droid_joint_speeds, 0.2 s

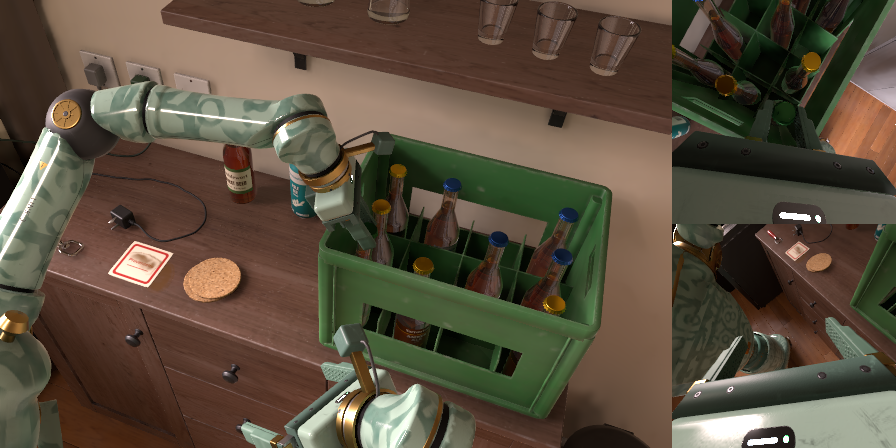R joints 98 24 -48 95 -95 111 -62, 447 -8 1114, -34 69 -64, 93 34 -12, 110. L joints -30 146 54 81 -79 75 -13, 649 211 1094, 40 -21 -89, -46 -89 0, 30. Torso joints 204. Camera 353 -314 1750, 29 62 -73, 91 -41 1

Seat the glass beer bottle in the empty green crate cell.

[-0.01, 0.00, -0.01, -0.01, 0.00, 0.00, -0.01, 0.00, -0.44, 0.01, 0.47, -0.23, -0.53, 0.61, -0.12, 1.00, 0.004]
